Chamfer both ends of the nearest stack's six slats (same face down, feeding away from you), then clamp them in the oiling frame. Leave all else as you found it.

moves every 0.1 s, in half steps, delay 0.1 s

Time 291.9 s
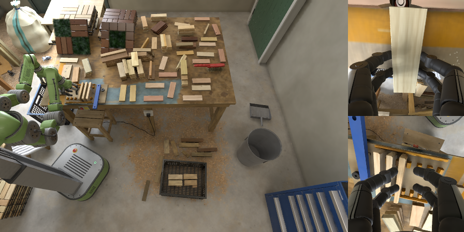C563 R310805452512599508405514472026t518479646i518521646m482521646r482479646e315770376 L235832500500600500508500400044t518530646i518470646m482470646r482529646e236777424

R457478497525410487500 L500498534
R454480502529414486500m500507502 L500496534
R449486506535422484500 L497492530
R437494512544438479500 L489478516
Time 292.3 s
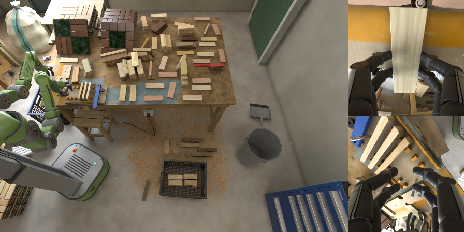C563 R300801453509594533441532426026t518478647i518521647m482521647r482479646e314775365 L235832507500600500507499400044t518530646i518471646m482470646r482529646e236772430

R425502521555452476500 L480460502
R414508526567464474500 L477438482498500501500
R406510529574470476500 L482422466496502499500
R405512531573476480500 L489416455492504501500
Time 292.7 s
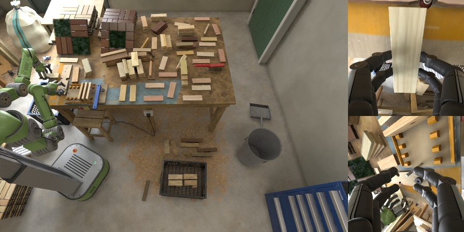C563 R286800459506574567479567429027t518478647i518522647m482522647r482478647e313784352 L232825508500600499508499400044t518530646i518470646m482470646r482529646e235771431

R406512535571478485500 L494420449489506499500
R409512538560482491500e496514489 L495428453489506499500e498458488
R409512538549488495500e468500523 L496440457489504499500e498444486
R412508539537494496500 L498456467490504501500e500448487
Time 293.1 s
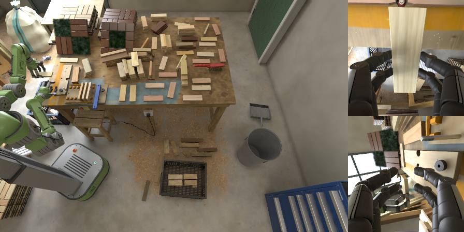C563 R264802468499530595498595470027t518478647i518522647m482522647r482478647e309789348 L229807498500600494504494400044t518529646i518470646m482470646r482529646e234764427

R416508540528496497500 L499472477
R433504539520498498500 L500484487496502499500
R452502535515500499500
R476498525
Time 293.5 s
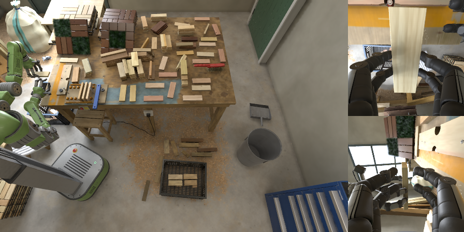C563 R248803476497513599501599487027t518478647i518522647m482522647r482478647e299784357 L229802494500599490503490401044t518529646i518470646m482470646r482529646e234759426

R490498514
hold
hold
hold
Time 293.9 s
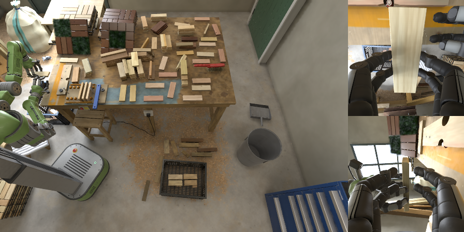C563 R245803479498511599501599489027t518478647i518522647m482522647r482478647e297783359 L229803494500599489502489401044t518529646i518470646m482470646r482529646e234759426

hold
R501498504 L499498498
R501498510
R501500523
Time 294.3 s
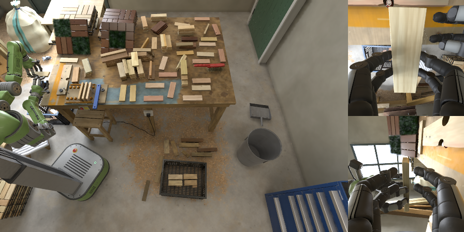C563 R245803479498511599500599489027t518478647i518522647m482522647r482478647e297783360 L229803494500599489502489401044t518529646i518470646m482470646r482529646e234759426

R502502531
R500500534
R501502527500498500500t500504500i500497500m500497500r500503500
R499500517t500506500i500495500m500495500r500505500
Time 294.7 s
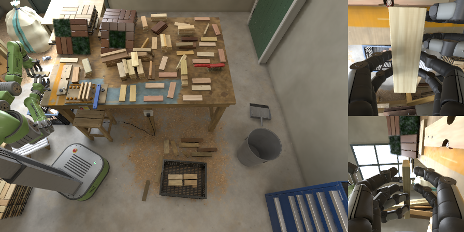C563 R245803486498511599500599489027t518478647i518522647m482522647r482478647e295780365 L229803494500599489502489401044t518529646i518470646m482470646r482529646e234759426

R500498506t500506500i500494500m500495500r500505500
Rt500506500i500494500m500495500r500505500
Rt500506500i500494500m500495500r500505500
R501498497t500506500i500494500m500495500r500505500
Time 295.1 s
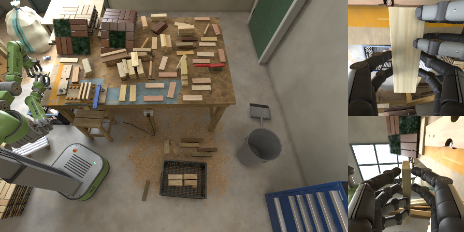C563 R245804488497511599501599489015t518485647i518516647m482517647r482483647e294778367 L229803494500599489502489401044t518529646i518470646m482470646r482529646e234759426

Rt500500499i500499499m500495500r500505500
Rt500503498i500496498m500497499r500502499
R501498497t500514494i500481492m500483493r500516493
Rt500524488i500468483m500470483r500530483
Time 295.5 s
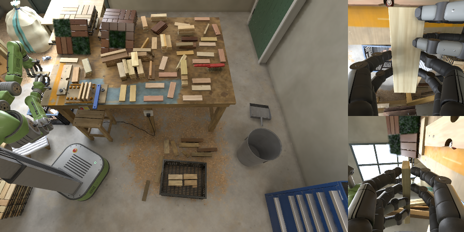C563 R245804488497511599501599489013t518486647i518515647m482515647r482486647e294778367 L229803494500599489503489401044t518529646i518470646m482470646r482529646e234759426

Rt500529483i500460474m500462475r500538475
Ri500460475r500537477
Rt500528484i500461475m500463476r500536477
hold
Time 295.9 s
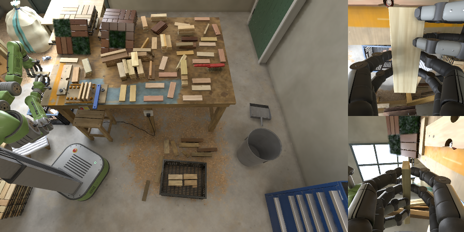C563 R245804488497511599501599489009t518488646i518514646m482513646r482488646e294778367 L229803494500599489502489401044t518529646i518470646m482470646r482529646e234759426

hold
hold
Lt500480494i499529489m499530489r499471490
Lt500493499i500511498m500511498r500490498
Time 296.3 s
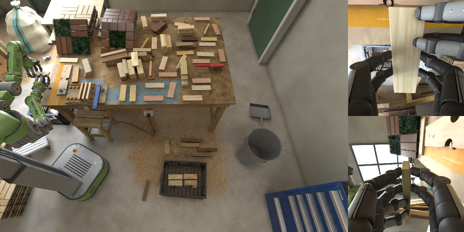C563 R245804488497511599501599489009t519488646i518514646m482513646r482488646e294778367 L229803494500599489502489401044t518529646i518470646m482470646r482529646e234759426

Lt500501500i500499500m500499500r500500501
Lt500501500i500499500r500501500
Lt500501500i500498500m500498500r500501500
Lt500501499i500498500m500498500r500501499
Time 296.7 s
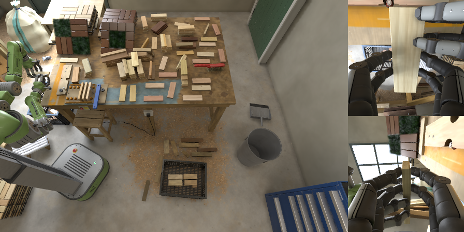C563 R245804488497511599501599489009t518488646i518514646m482513646r482488646e294778367 L229803494500599489502489401048t518532646i518468646m482468646r482532647e234759426

Lt500505500i500494500m500495500r500505500
Lt500507500i500494500m500494500r500507500
Li500495500
Lt500502500r500503500
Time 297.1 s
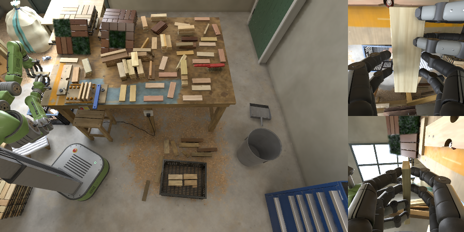C563 R245804488497511599501599489009t519488646i518514646m482513646r482488646e294778367 L229803494500599489502489401059t518538646i518463646m482463646r482537647e234759426

R503496497 L501494497
R508496493496502501500e501502502 L501482497e501480502
R519492487492502502500 L500470500
R542484476483502506500 L500464513
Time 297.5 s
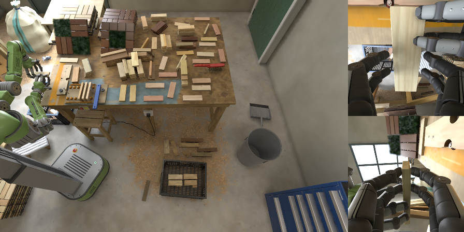C563 R246804488497512599500599488009t519488646i518514646m482513646r482488646e294779367 L229801494500599489503489401062t518539646i518462646m482462646r482539647e234758426

R568478465474504511500 L500464525
R582472456466504513500 L502472525
R587470452463506514500e530514475 L502484518e500468519
R582468450458512520500 L501494508
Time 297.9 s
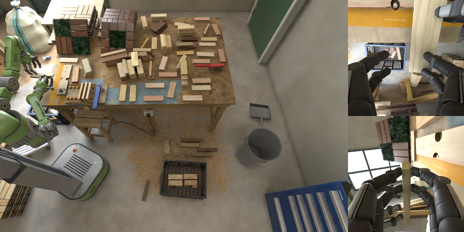C563 R258801482498529596494596471009t519488646i518514646m482513646r482488646e303784358 L229795499501599489502489401062t518539646i518462646m482462646r482539647e233751430

R576470450454520528500
R567474448450532540500 Lt500500501m500499501
R561474448447544549500 L501498497
R557478448447552551500 L513502500501508502500
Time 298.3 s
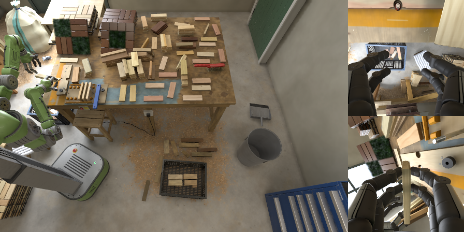C563 R274796471501557582471579445009t519489646i518514646m482513646r482488646e309784356 L229794500500599489503489401061t518539646i518462646m482461646r482539647e233748431

R557480448449560548500e497484528 L530508501503520501500e515496499
R555486448449566542500 L560516503504538499500
R554490453449568538500 L582524505504554499500
R554492459451568535500 L597530508504566499500
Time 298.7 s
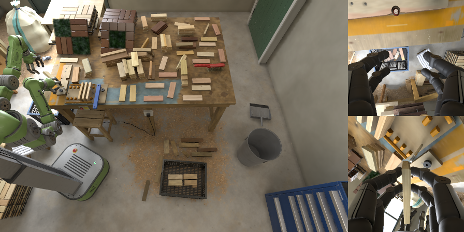C563 R286793459504586551424536446009t519489646i518514646m482513646r482488646e309778366 L237797501499600491484491402061t518539647i518462646m482461647r482539647e239749431

R556498467456566531500 L602532509506568498500
R558504479459562524500 L602532509505568496500
R558510489464556518500 L602532509505568496500
R554520497468544513500 L602532509505570496500
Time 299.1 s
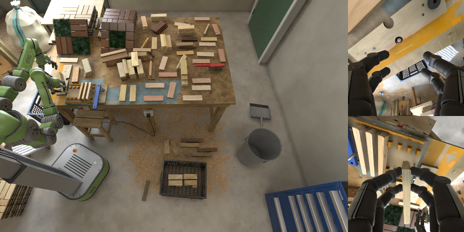C563 R296793452502597525404508474009t519489646i518514646m482513646r482488646e312772373 L255803503496600494444493417061t518539647i518462646m482461647r482539647e246752431

R546530500475530506500 L602532509504570494500
R538536500479516501500t500527485 L602532509504568494500
R527538499485506499500 L595532509504564494500
R518528498491502499500 L580532505503554495500
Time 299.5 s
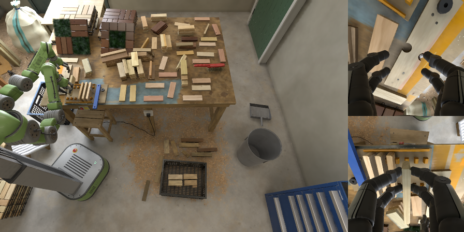C563 R305799452500600505400500497009t519489646i518514646m482513646r482488646e316768379 L276811506497600498411497454061t518539647i518462646m482461647r482539647e255753433

R512516498496500499500 L562530503503542495500
R505506496498500501500 L538524500501526496500
L516516499501514497500
L506506498
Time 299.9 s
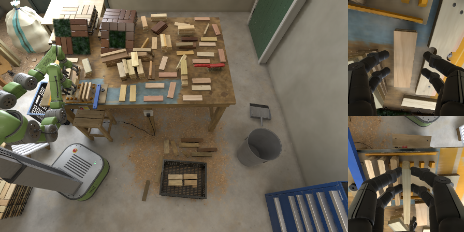C563 R308804452500600500400500497009t519488646i518514646m482513646r482488646e317768380 L290818508500600499401499485061t518539647i518461646m482461647r482539647e261752436

L501500497
hold
hold
hold
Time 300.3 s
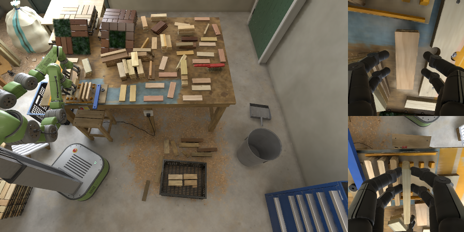C563 R308804452500600500400500497009t519488646i518514646m482513646r482488646e317768380 L290819508500600500401500486061t518539647i518461646m482461647r482539647e261752436

hold
hold
R499502498501500497500 L499502503
R499510498 L498508507
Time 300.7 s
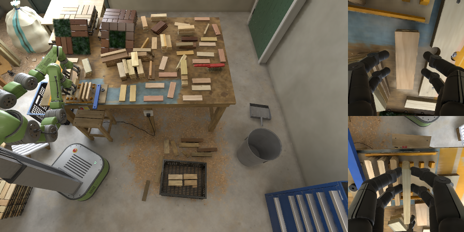C563 R308804452500600500400500497009t519488646i518514646m482513646r482488646e317768380 L290819508500600500401500486061t518539647i518461646m482461647r482539647e261752436

R497520497500500494500 L498518513
R497528497501500491500 L497526518500502500500
R497534497501498489500m500462475 L497530516
R497534497501498491500 L499528509
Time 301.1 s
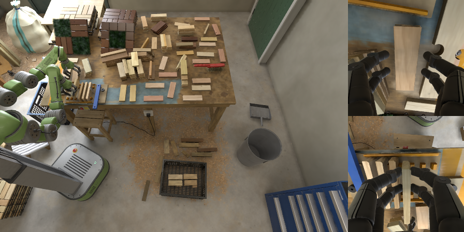C563 R307809452505600500400505497009t519488646i518514646m482513646r482488646e315771379 L290823511500600499401500487061t518539647i518461646m482461647r482539647e262750441

R499528498 L499522503
R501524496 L499510498t500497500i500503500m500503500r500497500
R501522496 Lt500491500i500508500m500508500r500492500
R501520496 L501498496t500488500i500512500m500512500r500488500
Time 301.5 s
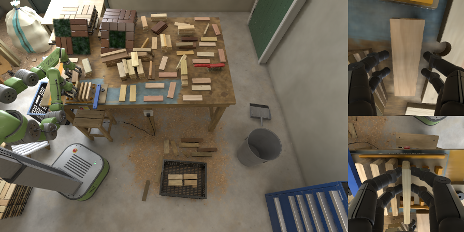C563 R307815452508600501400508497009t519488646i518514646m482513646r482488646e315773378 L290827513500600499401500487061t518538647i518462646m482461647r482539647e262750442

R501516497 Lt500497499i500504500m500504499r500496500
R501512497 Lt500489497i500517496m500517496r500483496
Lt500478492i500531489m500531489r500470489
R501500497 L499492496t500470489i500540483m500540483r500460483
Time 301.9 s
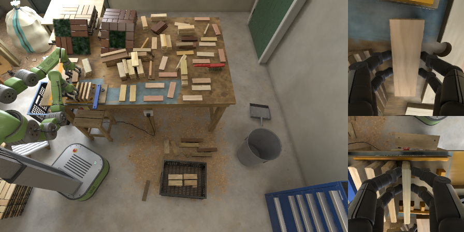C563 R307819452508600501400508497009t519488646i518514646m482513646r482488646e315774378 L290828513500600500401500487047t518531647i518469646m482469646r482531646e262750442

L496474495500498500500
L489456493500492500500r500462484
L472454484500476500500
L452462476500460500500
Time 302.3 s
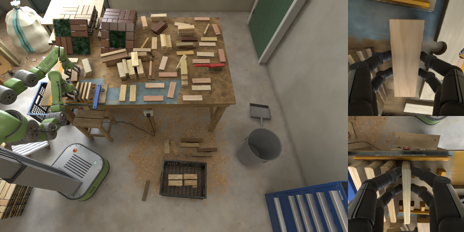C563 R307819452508600501400508497009t519488646i518514646m482513646r482488646e315774378 L289823512500600500401500484044t518529646i518470646m482470646r482529646e261750440

L427478465500440500500
L409490460500428500500
L402500457498420501500
L402500457499418503500
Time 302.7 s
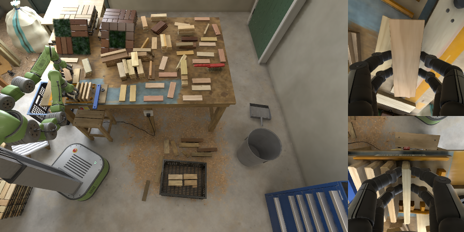C563 R307819452508600501400508497009t519488646i518514646m482513646r482488646e315774378 L273818505501600501418501443044t518529646i518470646m482470646r482529646e250761429

L401500455499418503500
L401500455498418501500
L402502457498418501500
L407506459498422501500
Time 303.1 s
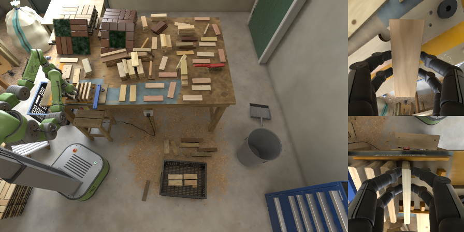C563 R307819452508600501400508497009t519488646i518514646m482513646r482488646e315774378 L252818497501600500463501407044t518529646i518470646m482470646r482529646e241768419

L421518465499436503500e473518469
L443530473499452503500e479516475
L469544483500470500500
L491552490500484500500
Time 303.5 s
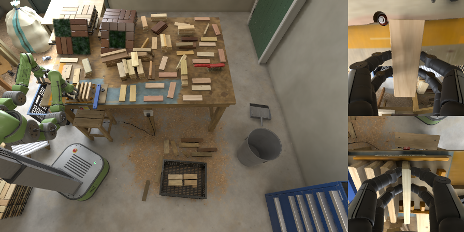C563 R307819452508600501400508497009t519488646i518514646m482513646r482488646e315774378 L238823490500600500504500400044t518529646i518470646m482470646r482529646e237772413

L508544498
L516528499
L516512499
L514502498
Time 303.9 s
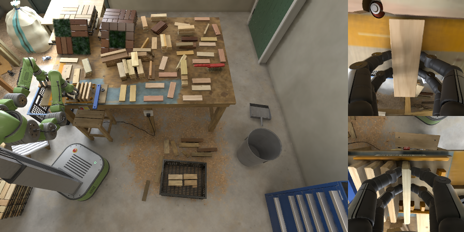C563 R307819452508600501400508497009t519488646i518514646m482513646r482488646e315774378 L239832490500600500509500400044t518529646i518470646m482470646r482529646e238774413

hold
hold
Rt500526486
Rt500515493i500476489m500477488r500522489
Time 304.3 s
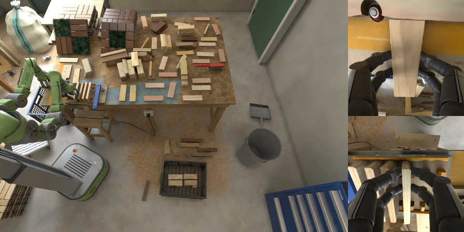C563 R307819452508600501400508497009t519488646i518514646m482513646r482488646e315774378 L239832490500600500508500400044t518529646i518470646m482470646r482529646e238774413

Rt500501499i500497499m500497499r500502499 L506498500
Rt500499500i500501500m500501500r500499500 L504498505
Rt500499500i500501500m500501500r500499500 L502498512
Rt500499500i500502500m500501500r500499500 L501496521
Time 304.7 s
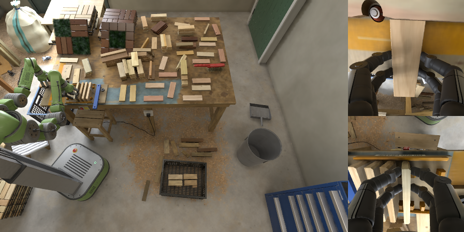C563 R307819452508600501400508497013t519486647i518516647m482515647r482486646e315774378 L239832491500600500508500400043t518529646i518470646m482470646r482529646e238774414

R499498498t500498500i500502500m500502500r500498500 L501496529
Rt500492500i500507500m500508500r500492500 L500498532
R499496498t500491500i500507500m500509500r500489500 L502496531
R499488498m500506500r500489500 L502496531
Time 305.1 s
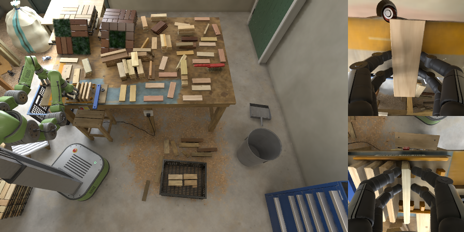C563 R307819452508600501400508497023t519481647i518520647m482520647r482483646e315774378 L239832497500600499508499400043t518530646i518470646m482470646r482529646e238771420

R499472498m500502500r500490501 L501496535
R497458499r500492501 L501496535
R497452499r500500501 L501498535
R497458499r500503500 L500496534
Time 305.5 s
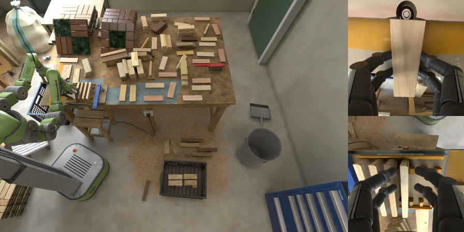C563 R306814452508600501400508497031t519476647i518524647m482524647r482473647e315773378 L239832502500600499508499400043t518530646i518471646m482470646r482529646e238769426

R499472498r500505500 L500496532
R499484498 L494492527
L482482514
L472472499503504501500
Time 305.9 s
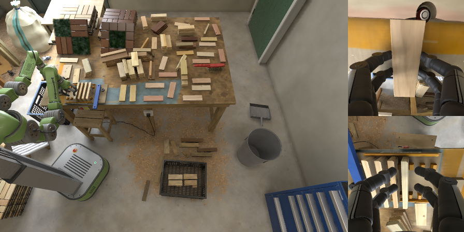C563 R306807452508600501400508497031t519476647i518524647m482524647r482476647e314770380 L238832509500600499508499400043t518530646i518470646m482470646r482529646e237765432

L467466483503514501500
L474468477500538500500
L486478475500568500500
L494490477500592500500
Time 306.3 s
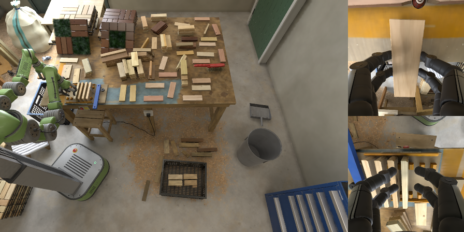C563 R305807452508600501400508497031t519476647i518524647m482524647r482477647e314770380 L232825507500600500489500401043t518530646i518470646m482470646r482529646e235765428

L501496477498604501500
Re501502502 L501496479499610503500e502490487
Re499490503 L503498478501612502500e501490485
L503498476500612500500
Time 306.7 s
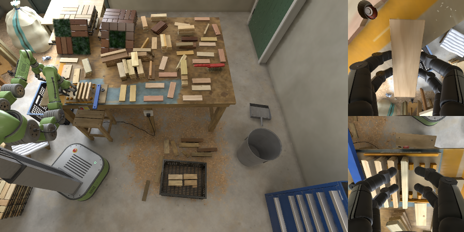C563 R306807452508600501400508497031t519476647i518524647m482524647r482477647e314770380 L231825503500600500432500427043t518530646i518470646m482470646r482529646e235765425

L502498474500612500500
L501496477500612500500
R501498497 L501498477498612501500
L501498479498612501500
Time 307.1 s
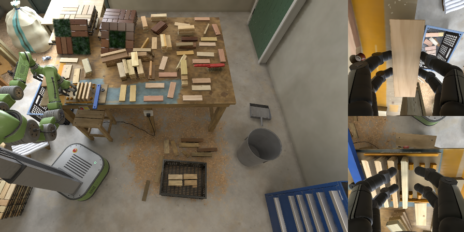C563 R305807452508600501400508497031t519476647i518524647m482524647r482477647e314769380 L232825498500600500400500498043t518530646i518470646m482470646r482529646e235764421

L503498476500612500500
L503496476500612500500
Re501502502 L503496476500612500500e500486481
Re501504502 L503502478500604500500e501486483
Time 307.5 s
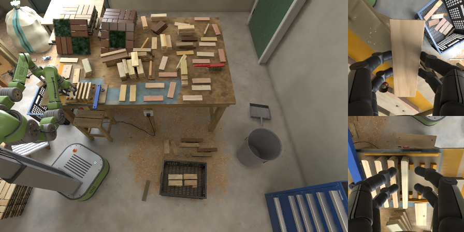C563 R306807452508600501400508497031t519476647i518524647m482524647r482477647e314769380 L232825494500600500429500570043t518530646i518470646m482470646r482529646e235763417

L504512480500590500500
Re499490503 L509522482500566500500
L513530487500536500500
L516530492500514500500
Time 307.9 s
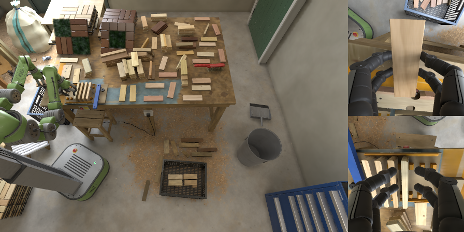C563 R306807452508600501400508497031t519476647i518524647m482524647r482477647e314770380 L233827490500600500485500599043t518530646i518470646m482470646r482529646e236762413

L518516498
L515504506
L508498516
L502496525
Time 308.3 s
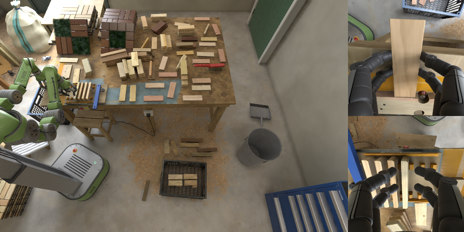C563 R306807452508600501400508497031t519476647i518524647m482524647r482477647e314769380 L236832490500600500491500600043t518529646i518470646m482470646r482529646e237763413

L501498529
R499496498501490497500t500502499i500496499m500497499r500503499 L500498532
R495492497504474494500t500506499i500491498m500492498r500508498 L500496534
R489486497509452489500t500501500i500497499m500498500r500502500 L500496534
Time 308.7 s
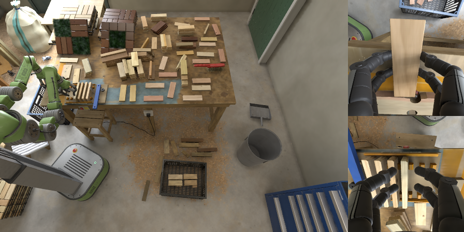C563 R305807452509600502401509492029t519477646i518522647m482522646r482478646e314770379 L236832497500600499492501600043t518529646i518470646m482470646r482529646e236761421

R482482497514430485500i500502501m500501501r500499501 L500498534
R479478499520416483500t500498501i500504501m500503501 L500498534
R478478497523410486500 L500498534
R477478499528412489500r500499500 L500496534
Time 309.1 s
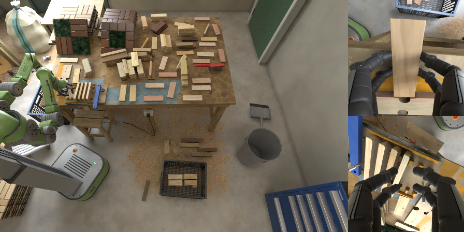C563 R301803453514597519418522447027t519478647i518521647m482521647r482479647e312774371 L235832503500600499492501600043t518529646i518470646m482469646r482529646e236758428

R472482503532418487500 L498496532t501473490i499539483
R459490509539428483500 L494488525
R442498515548442478500 L483470512
R425504522559456474500 L477450493
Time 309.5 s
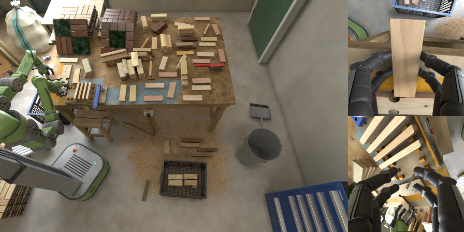C563 R296800454506590544456542420028t519478647i518522647m482522647r482478647e313779362 L235831509500600499492501600043t519529646i518470646m482470646r482529646e236756433

R412508527569468473500 L479430475499500498500
R407510531577474477500 L485420461496502499500
R406512533574476482500 L491418453490504501500
R406514535567480486500 L494424449487506500500e498458482
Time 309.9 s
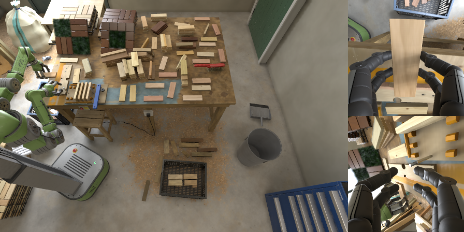C563 R276801463504555584490584446028t519478647i518522647m482522647r482478647e313788346 L230817504500600498492502600043t519529646i518470646m482470646r482529646e234752427

R408512539554486493500 L497432453487506500500
R408512539543490496500 L497446459489506499500
R412506539535494497500 L497460472
R422506538527496498500 L498478482494502500500
